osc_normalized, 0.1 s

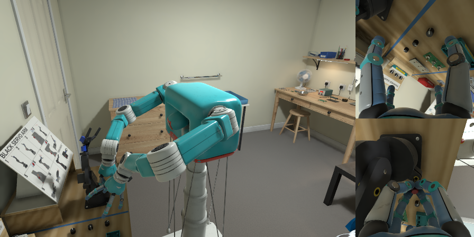R 497 -6 901, 18 -2 -98, -61 78 -13, 8, tips 0 -9 122, 9 0 123, 0 12 122, -13 0 123. L 517 143 934, 57 -6 -82, -82 10 -57, 126, tips 0 73 123, 73 0 123, 0 -73 123, -73 0 123. Base. Camera 504 897 1595, -37 -85 -38, -92 39 0

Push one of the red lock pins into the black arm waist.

[-0.001, 0.000, -0.003, 0.000, 0.000, 0.000, 1.00, 0.000, 0.000, 0.000, 0.000, 0.000, 0.000, 0.000, 0.000, 0.000, 0.000, 0.000, 0.000, 0.000, 0.000, 0.000, 0.000, 0.000, 0.000, -1.00, 0.000, 0.000, 0.000, 0.000, 0.000, 0.000, 0.000, 0.000, 0.000, 0.000, 0.000, 0.000, 0.000, 0.000, 0.000]
